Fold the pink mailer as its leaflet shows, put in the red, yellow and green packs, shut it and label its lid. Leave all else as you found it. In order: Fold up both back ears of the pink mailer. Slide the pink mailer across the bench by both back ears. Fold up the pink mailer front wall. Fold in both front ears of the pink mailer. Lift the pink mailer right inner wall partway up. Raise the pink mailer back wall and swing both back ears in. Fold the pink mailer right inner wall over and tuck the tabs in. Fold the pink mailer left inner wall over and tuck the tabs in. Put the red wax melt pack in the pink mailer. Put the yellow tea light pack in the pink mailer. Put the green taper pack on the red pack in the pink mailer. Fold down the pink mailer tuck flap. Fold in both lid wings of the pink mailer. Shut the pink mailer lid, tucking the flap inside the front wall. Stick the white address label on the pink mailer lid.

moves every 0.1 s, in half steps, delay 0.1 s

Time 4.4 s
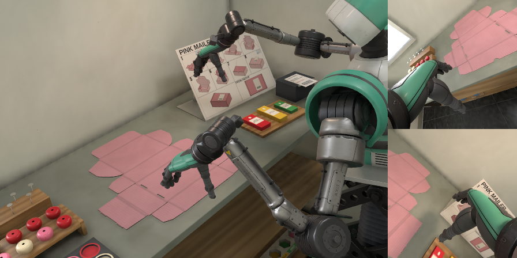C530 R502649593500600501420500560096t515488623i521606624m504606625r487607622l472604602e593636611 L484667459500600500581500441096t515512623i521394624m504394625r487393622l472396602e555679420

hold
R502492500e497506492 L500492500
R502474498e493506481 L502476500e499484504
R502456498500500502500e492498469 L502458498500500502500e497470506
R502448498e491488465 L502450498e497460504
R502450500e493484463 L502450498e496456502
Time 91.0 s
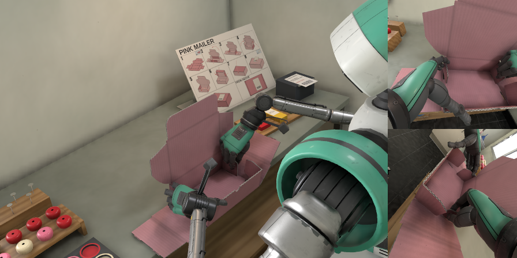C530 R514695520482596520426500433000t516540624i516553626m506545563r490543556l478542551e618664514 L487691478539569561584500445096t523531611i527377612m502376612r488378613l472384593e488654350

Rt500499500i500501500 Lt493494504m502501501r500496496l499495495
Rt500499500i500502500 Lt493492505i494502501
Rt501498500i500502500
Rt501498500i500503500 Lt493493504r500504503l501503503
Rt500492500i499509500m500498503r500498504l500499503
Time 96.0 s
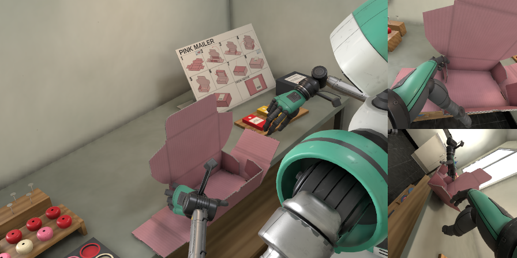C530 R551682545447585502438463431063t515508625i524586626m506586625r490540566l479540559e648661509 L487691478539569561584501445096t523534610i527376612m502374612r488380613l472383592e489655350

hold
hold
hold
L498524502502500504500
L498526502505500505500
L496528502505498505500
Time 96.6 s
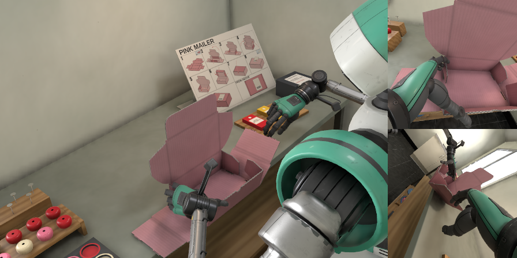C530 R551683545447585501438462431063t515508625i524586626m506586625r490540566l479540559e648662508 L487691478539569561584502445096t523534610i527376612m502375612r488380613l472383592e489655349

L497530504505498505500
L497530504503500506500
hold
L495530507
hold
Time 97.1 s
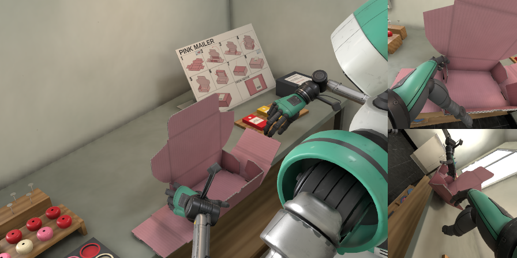C530 R551683545447585501438462431063t515508625i524586626m506586625r490540566l479540559e648662508 L488691477537568563583506445096t525534609i527376612m502375612r488380613l472383592e490656348

L495530507500498500500
L495526507496498497500
L495522505491498495500i494502501
L495518505491498495500
L494516503493498495500
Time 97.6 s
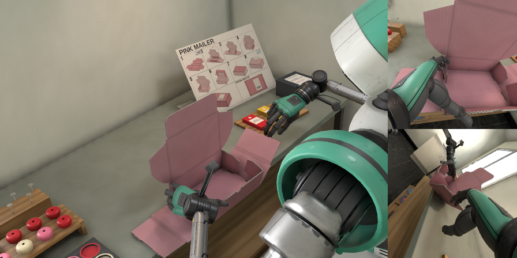C530 R551683545447585501438462431063t515508625i524586626m506586625r490540566l479540559e648662508 L487691478538569561584502445096t524534609i527376612m502374612r488380613l472383592e489655349

L492514503
L490514501
L492514501500500500500
hold
hold
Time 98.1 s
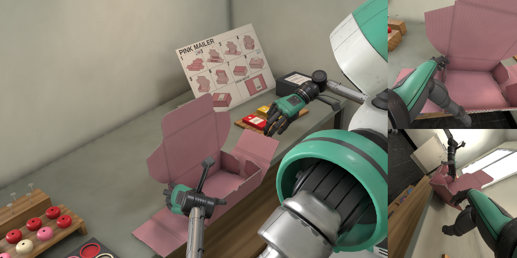C530 R551683545447585501438462431063t515508625i524586626m506586625r490540566l479540559e648662508 L486691478540570560584499446096t523532611i527376612m502375612r488380613l472383592e488654350

hold
hold
hold
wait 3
L494516501
L492518503
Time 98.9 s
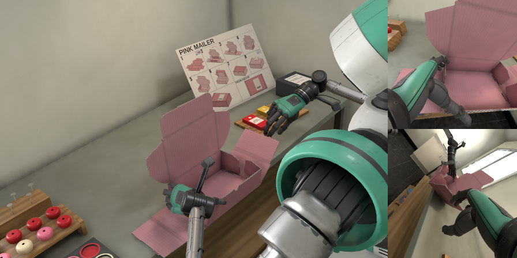C530 R551684545447585501438462431063t515508625i524586626m506586625r490540566l479540559e648662508 L486691478540570560584499446096t523532611i527376612m502375612r488380613l472383592e488654350

L491518505500500502500
hold
L494520503
hold
L496520501
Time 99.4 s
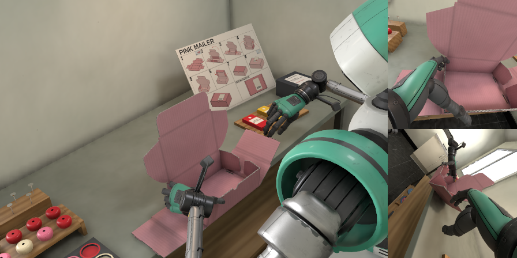C530 R551684545447585501438462431063t515508625i524586626m506586625r490540566l479540559e648662508 L485691479539570560584499446096t523532611i527376612m502375612r488380613l472383592e488655351

hold
hold
L498518498
L498516498498502498500
L499514496496502497500
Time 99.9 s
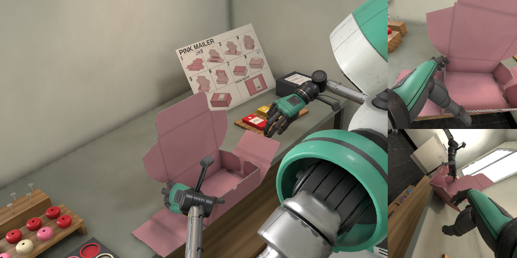C530 R551684545447585501438462431063t515508625i524586626m506586625r490540566l479540559e648662508 L485690479539570560584499446096t523532611i527376612m502375612r488380613l472383592e488655351

L499514496496500497500
L499514496498500496500
hold
hold
R494516503500498500500
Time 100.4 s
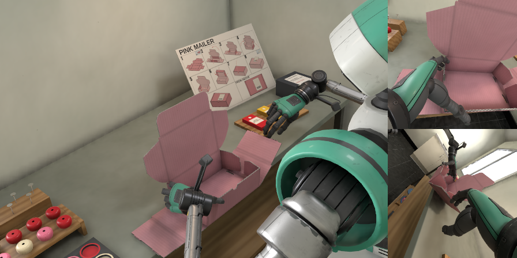C530 R551684546447585501438462431063t515508625i524586626m506586625r490540566l479540559e648662508 L485690479540570559584497446096t521530612i527376612m502374612r488380613l472383592e487654351

R490528503498498502500
R483514494497498504500
R478486485495498507500
R468472474495496507500m501502500
R464470470495496507500
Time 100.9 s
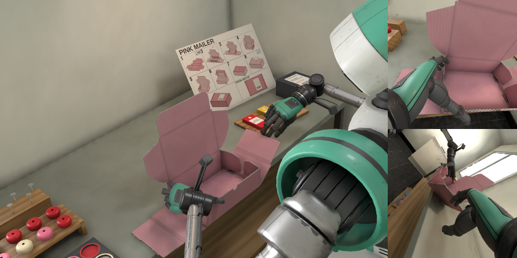C530 R547684544443582498441457431062t515507625i524585626m506584625r490540566l479540559e646664507 L486690479540570559584497446096t521530612i527376612m502374611r488380613l472383592e487654351

R459474465493494507500m501503501
R455480464489494511500t500498500i500503500m501506501
R451486462488492514500i500502500
R448492460486490516500
R448498460486490518500
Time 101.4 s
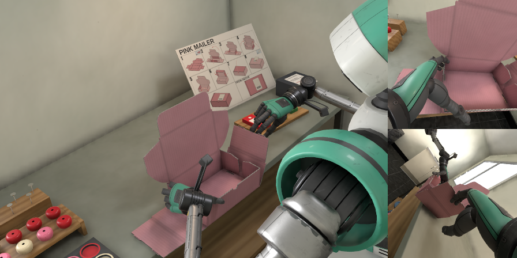C530 R537678534436576487450446432068t515506625i524588626m507590626r490540566l479540559e640668507 L486690479540570559584497446096t521530612i527376612m502374612r488380613l472383592e487654351

R450502460486490520500e464522485
R453506462488492518500
R455510464490494513500t500502500i500498500m500498500
R457512465491496509500t500503500i500499500
R459512465495496507500t501514499i500494500m499493499r500501498l500500499
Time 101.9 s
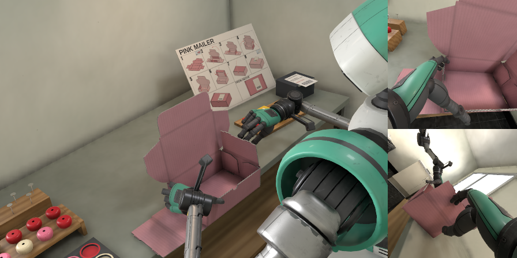C530 R524679523427563474464432436066t515507625i524587626m507589626r490540566l479540559e630674503 L485690479540570559584497446096t521530612i526376612m502374612r488380613l472383592e488654351

R463516466502502498500t502524497i499489499m499488498r500500497l500500497
R468518468509506489500t501522497i499489499m499488498r500500497
R474520473516510480500t499491500i500502500m500501500r500500502l500500501
R481520478521512473500t499483502i501506501r500500502l500500502
R485522480522514471500t500480502i501508501
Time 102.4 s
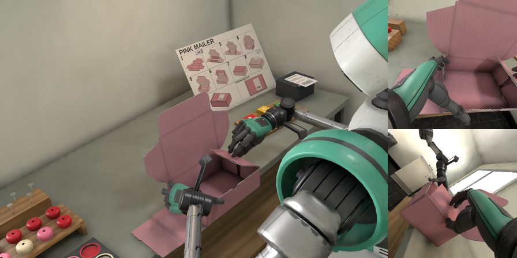C530 R517683516431570481456439434043t515521623i523579625m506580624r490540565l479540558e627676501 L485690478540570559584497446096t521530612i526376612m502373611r488380613l472383592e488654351

R488516483521514473500t500492500i501506500r500500501l500500501
R495510491514510484500t500498500m500500501
R498504498t500501500
Ri500499500
Rt500501500
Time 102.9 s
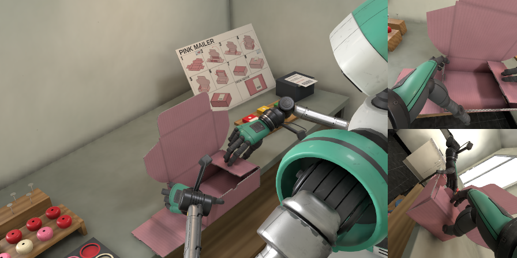C530 R516686513442581495443455431060t515510624i524587625m506583626r490540566l478540559e631673503 L485690478540570559584497446096t521530612i526376612m502374611r488380613l472383592e487654351

R498502502502500498500t500503500i500498500m500497500
R496506499509502489500t500505500i500495500m500495500
R493510495518504480500t500505500m500495500
R493514493521506473500t500504500i500495500
R495516495523506473500t500499500i500492500m500496500
R495516495523506473500i500488500m500494500
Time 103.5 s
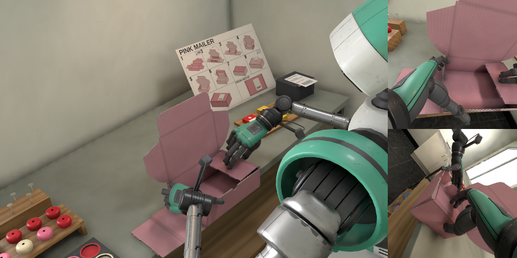C530 R516688513452587505436469429052t515514624i524584625m506578626r490540566l478540559e629671507 L485690478540570559584497446096t521530612i526377612m502374611r488380613l472383592e487654351

R498516496523506475500i500501500
R498516498523506475500t501507500i500498500m500497499 L500514500
R500518500523506475500t501508500i500499500r500500498l501500499
R498518500523508475500l501500498
R500516500523510477500r500500498
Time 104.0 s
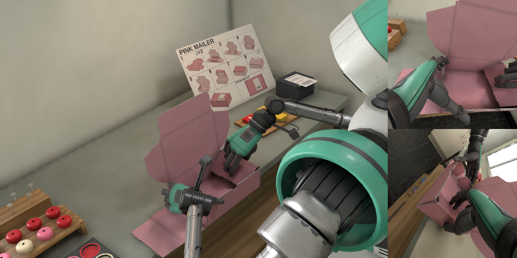C530 R516692513473593526429500430043t515518624i524579625m506572625r490540566l479540559e624667511 L485690478540570559584497446096t521530612i526377612m502374611r488380613l472383592e488654351

R500512500519510479500r500501498l500500499
R500510502516510482500
R503508506510508487500
R505506509507504493500
R506502511505502495500m500499500
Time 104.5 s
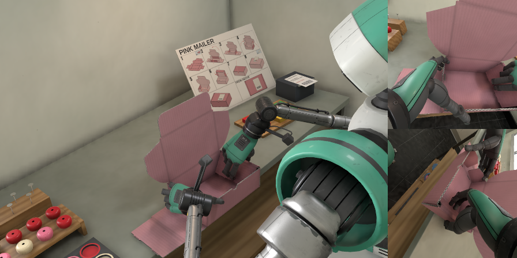C530 R517694513492590543425523438040t516520624i524578625m506573625r490541563l479540557e617666512 L485690478540570559584497446096t521530612i526377612m502374611r488380613l472383593e488654351

R505502509
R501500508
hold
hold
hold
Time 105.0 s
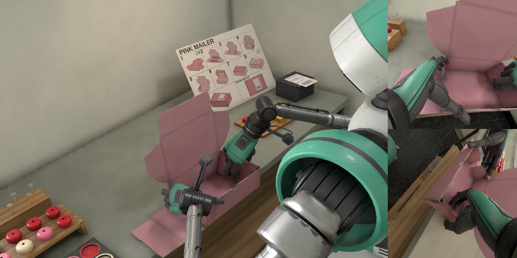C530 R519695515494589545425526439041t516520624i524578625m506574625r490541563l479540557e618666513 L485690478540570559584497446096t521530612i526377612m502374611r488380613l472383593e488654351

R500502502496498502500
R502502504493496507500
R503500506491494509500
R503500506489494509500
R501500504489494509500t500505499i500495499m500494499
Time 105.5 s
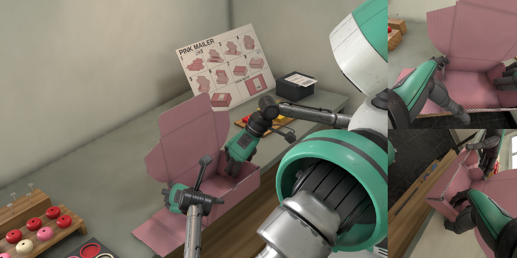C530 R519694515488591540426519436041t516520624i524578626m506574625r490541563l479540557e620666513 L485690478540570559584497446096t521530612i526377612m502374612r488380613l472383593e488654351

R502500504489496509500m500493499
R502500504489496511500m500493499
R503500506489494511500t500503500i499496500m500494499
R503502506489494509500
R503500506491494509500i500497500m500495499
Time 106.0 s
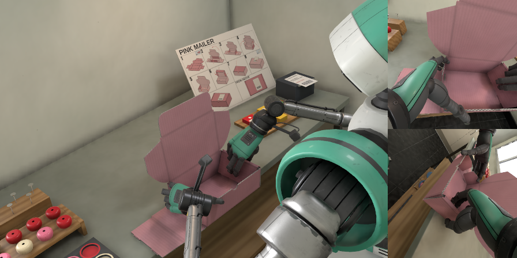C530 R519694515478593531428506431031t516526624i523574625m506570625r490541563l479540557e625666512 L485690478540570559584497446096t521530612i526377612m502374612r488380613l472383593e487654351

R501500504493496507500t500502500i500496500m500494499
Rt500503500m500493499
Rt500504499i500495499l500500499
Rt500506499i500494499m500492498r500500499 L498500502500500500500
Rt500506498i500494499m500492497
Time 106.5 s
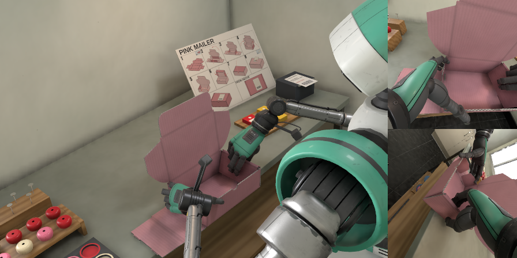C530 R519694516474593526429500429024t516530623i524570625m506567625r490541563l479540557e627666512 L485690478540570559584497446096t521530612i526377612m502374612r488380613l472383593e487654351

Rt500506499m500492498
Rt500506498i499495499m499492498r500500499l500500499
Rt500507498i499495499m499492498 L500504498
Rt500509498i499494499m499491497 L500506498
R504498501497498504500t501510498i499493499m500490497 L500510498
R506496501495498507500t501511497r499501499 L499516496498500498500
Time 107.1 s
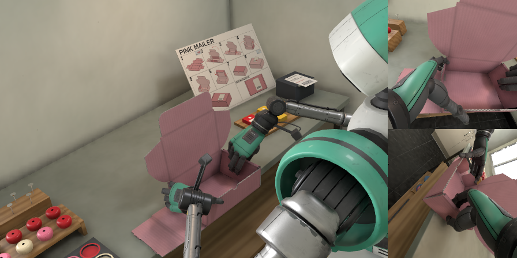C530 R519694516473593526430500429017t516533623i523566625m506564625r490541561l478540556e627666512 L485690479540570559584497446096t519529613i525378613m502374612r488380613l472383593e487654351

Rt501513496i499491498m500488496l500501499
R502498502498500502500t501514495i499490497m499486494
Rt501515495i499489497r500500499 L500514498
Rt501516494m499485494
Rt501517494i499489497l501500499
